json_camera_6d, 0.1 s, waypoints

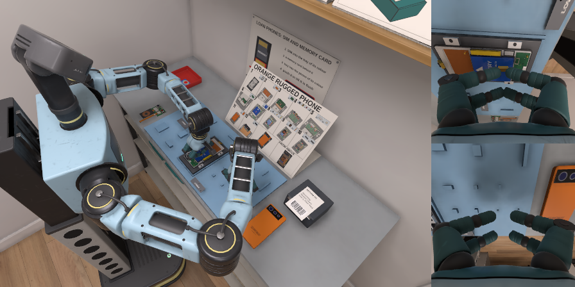R 81 155 930, -2 63 78, 62 62 -48, 18, tips 19 -17 109, 19 17 109, -19 17 109, -19 -17 109. L -74 36 1053, -11 52 84, -76 51 -41, 5, tips 19 11 109, 19 -11 109, -19 -5 108, -19 7 108. Base. Camera 900, 1 -63 -78
{"right": {"position": [0.081, 0.155, 0.930], "rotation": [0.786, -0.468, 0.403, 0.617, 0.621, -0.483], "gripper": 0.018, "thumb": [0.019, -0.017, 0.109], "index": [0.019, 0.017, 0.109], "middle": [-0.019, 0.017, 0.109], "ring": [-0.019, -0.017, 0.109]}, "left": {"position": [-0.074, 0.036, 1.053], "rotation": [0.643, 0.684, -0.345, -0.758, 0.507, -0.410], "gripper": 0.005, "thumb": [0.019, 0.011, 0.109], "index": [0.019, -0.011, 0.109], "middle": [-0.019, -0.005, 0.108], "ring": [-0.019, 0.007, 0.108]}, "base": [0.000, 0.000, 0.000]}

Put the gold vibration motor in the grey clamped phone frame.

{"right": {"position": [0.097, 0.167, 0.928], "rotation": [0.787, -0.465, 0.407, 0.617, 0.617, -0.488], "gripper": 0.018, "thumb": [0.019, -0.017, 0.109], "index": [0.019, 0.018, 0.109], "middle": [-0.019, 0.016, 0.109], "ring": [-0.019, -0.017, 0.109]}, "left": {"position": [-0.072, 0.059, 1.056], "rotation": [0.611, 0.696, -0.375, -0.786, 0.481, -0.389], "gripper": 0.000, "thumb": [0.019, 0.008, 0.107], "index": [0.019, -0.007, 0.106], "middle": [-0.019, -0.001, 0.106], "ring": [-0.019, 0.003, 0.106]}, "base": [0.000, 0.001, 0.000]}
